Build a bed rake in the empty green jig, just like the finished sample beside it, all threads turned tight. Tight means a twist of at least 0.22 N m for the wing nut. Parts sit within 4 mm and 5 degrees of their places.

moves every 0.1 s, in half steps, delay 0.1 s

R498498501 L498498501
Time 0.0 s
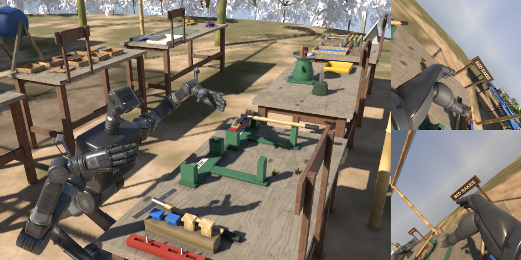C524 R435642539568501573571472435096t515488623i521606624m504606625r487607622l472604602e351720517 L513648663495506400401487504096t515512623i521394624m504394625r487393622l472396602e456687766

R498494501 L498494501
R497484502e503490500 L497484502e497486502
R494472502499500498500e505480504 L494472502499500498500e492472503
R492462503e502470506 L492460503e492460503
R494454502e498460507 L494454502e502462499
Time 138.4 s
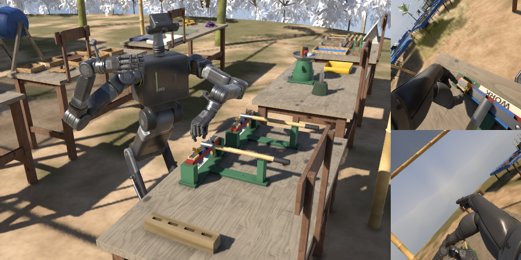C524 R438588633596501529528472408096t515488623i521606624m504606625r487607622l472604602e355664663 L501682644500600500581500559018t515476624i515431626m507457574r490460566l479461559e549652726

L601488523495468486500r500500501
L604510523495466486500
L604518523495466486500
L604520523495466486500
L603520521495468486500
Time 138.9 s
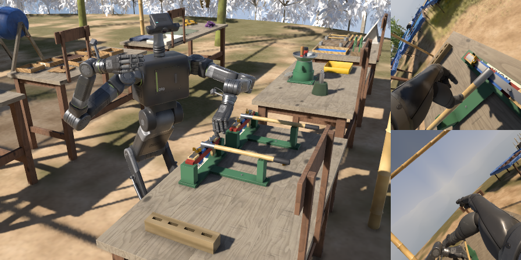C524 R439588633596501529528472408096t515488623i521606624m504606625r487607622l472604602e355664663 L527682649512599497560495580018t515476624i515431626m507456575r490460567l479461560e561649739

L601520523496468485500
L604520523496466485500e527496548
L604520523495466486500r500500499e524496547
L604520523495466486500
L603520521495466486500
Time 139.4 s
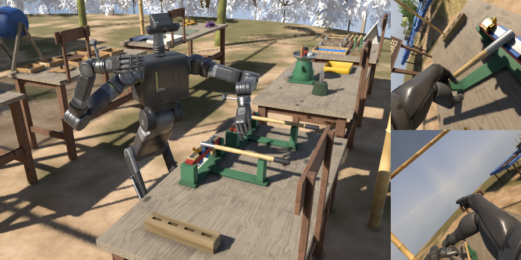C524 R438588633596501529528472408096t515488623i521606624m504606625r487607622l472604602e355664663 L553687655525597499534493594018t515476624i515431626m507456575r490460566l479461560e569649751

L606522522493466485500
L604522523493466485500
L604522523496466485500
L603520521496466485500
L604522520495466486500
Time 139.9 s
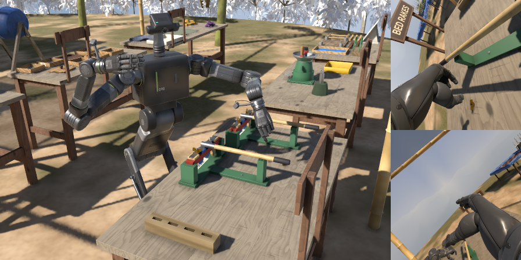C524 R438588633596501529528472408096t515488623i521606624m504606625r487607622l472604602e355664664 L580693660536593504503495600018t515476624i515431626m507456575r490460566l479461560e571651760

L596532519495470486500e502508509
L588546518496472488500e498512504
L567560514497478490500
L540568509497486492500
L518562506
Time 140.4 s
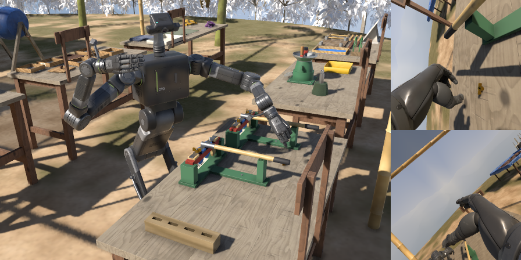C524 R439588633596501529528472408096t515488623i521606624m504606625r487607622l472604602e355664664 L602704664543590510479499598018t515476624i515431626m507456575r490460566l479461560e571654761

L505548504499498498500
L501528502
L498514501
L500504503
hold
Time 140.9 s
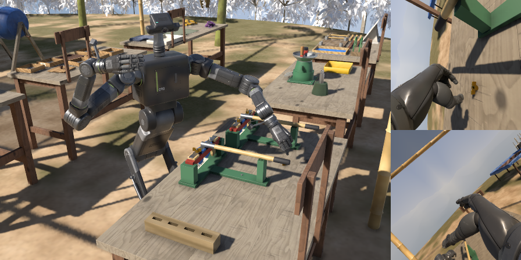C524 R439588633596501529528472408096t515488623i521606624m504606625r487607622l472604602e355664664 L604714665544589511477500597018t515476624i515431626m507456575r490460566l479461560e569659761

hold
L500508503
L498518504
L498522504
L500516503
L501510502
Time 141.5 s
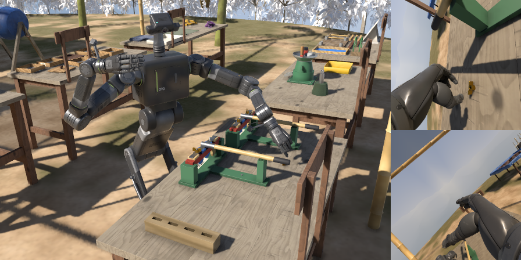C524 R439588633596501529528472408096t515488623i521606624m504606625r487607622l472604602e355664664 L603717665544589510477500597018t515476624i515431626m507456575r490460566l479461560e569661761

L500506500
hold
L500500503
hold
hold
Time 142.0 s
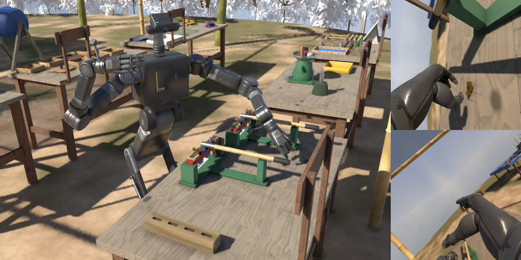C524 R439588633596501529528472408096t515488623i521606624m504606625r487607622l472604602e355664664 L603719665544589510477500597018t515476624i515431626m507456575r490460566l479461560e568662760

hold
L498502501
L498506501
L498508501
L501506502
hold
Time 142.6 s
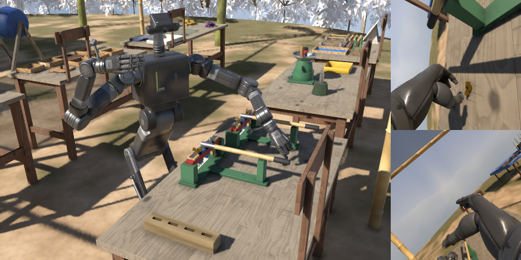C524 R439588633596501529528472408096t515488623i521606624m504606625r487607622l472604602e355664664 L603720665544589510477500597018t515476624i515431626m507456575r490460566l479461560e568662760

hold
hold
L500502503
L500508503
L500510503
L500506503
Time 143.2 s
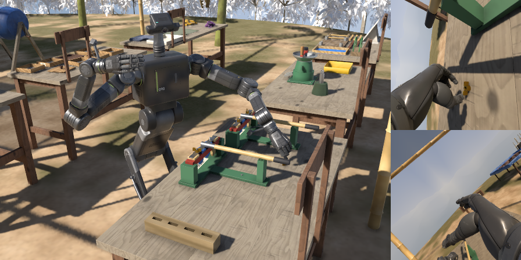C524 R439588633596501529528472408096t515488623i521606624m504606625r487607622l472604602e355664664 L603722665544589510477500597018t515476624i515431626m507456575r490460566l479461560e568663760

L501502502
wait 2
L500498503
hold
L501500502501498502500
L503506500501494502500
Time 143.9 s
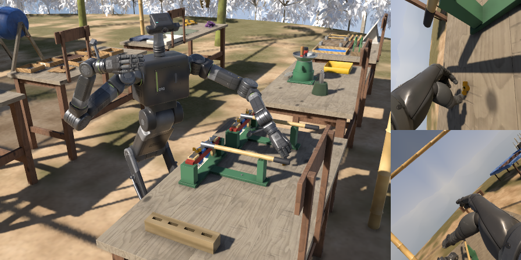C524 R439588633596501529528472408096t515488623i521606624m504606625r487607622l472604602e355664664 L603723665544589511477500597018t515476624i515431626m507456575r490460566l479461560e567663760

L503514500498494501500
L501526502
L501530502t500495500i500506500
L501524502
L501514502i500506500
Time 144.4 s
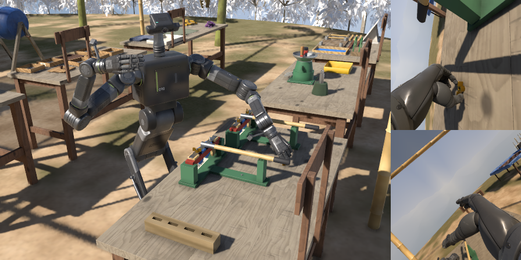C524 R439588633596501529528472408096t515488623i521606624m504606625r487607622l472604602e355664664 L604729665543590512474500597014t515473624i515434626m507456575r490460566l479461560e566666758

Lt500496500i501506500
Lt500496500i501506500
Li501507499
Lt500499500i500504499
Lt501494498i501507497m500501498r500500499l500500499
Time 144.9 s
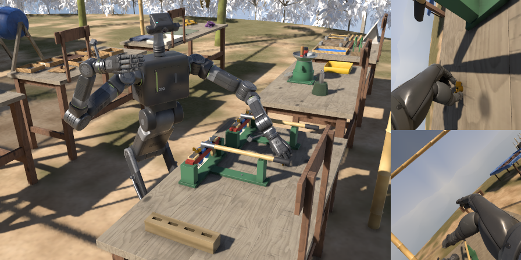C524 R438588633596501529528472408096t515488623i521606624m504606625r487607622l472604602e355664664 L604730664543589511474500597007t515470625i516440626m507456575r490460566l479461560e565667758

Lt501488496i502511496m500500497r500500497l501500497
Lt501492498i501506498m500500497
L500498503t500494499i500505499m500500497r500500497l501499497
L500494503t500495499m500500497r500500497
L497474502m500500497r500500497l500500498e510484503
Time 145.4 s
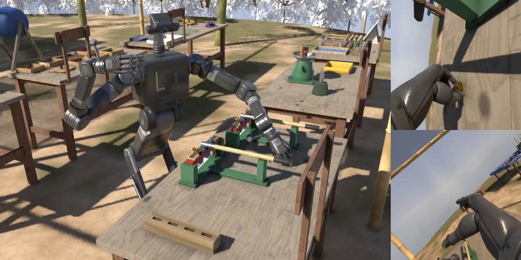C524 R438588633596501529528472408096t515488623i521606624m504606625r487607622l472604602e355664664 L604730665543589512474500597006t515469624i516441626m507456571r490460562l479460556e565667758

L494448502m500500497r500499498l500500498
L478426504
L456416506500502500500
L431420508500506500500
L410434512500506500500t501493498i501507498m500500498r500499499l500499499
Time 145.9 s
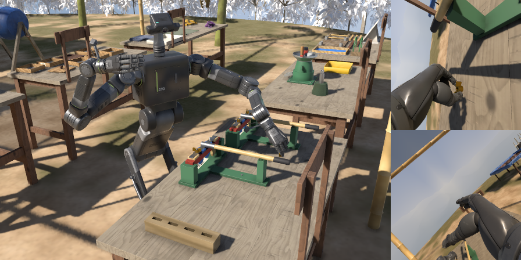C524 R439588633596501529528472408096t515488623i521606624m504606625r487607622l472604602e355664664 L598715665544589511475500597006t515469624i516441626m507456567r490459560l479460554e569661761

L400446515501506502500t501492497i501508497m500500497r500499498
L396450513501506502500t501491497i502509497l500499498e506486501
L396452513500508500500t501489497i502510496m500499498r499499498e502486493
L396454513502508499500t501488497i502511496m500499498r499499498e500488487
L394452514500508500500l500499499
